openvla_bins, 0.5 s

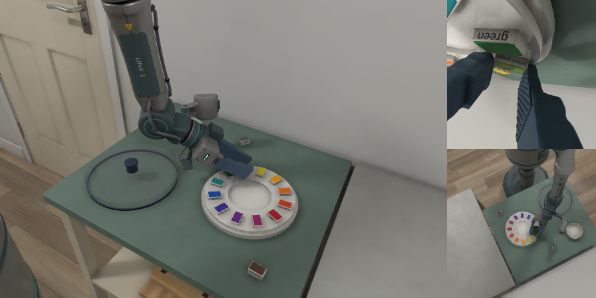R 54 32 820, 79 41 45, -13 -61 78, 28. Base. Camera 1336, 4 -80 -60

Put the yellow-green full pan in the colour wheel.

128 128 128 128 128 128 110 128 128 128
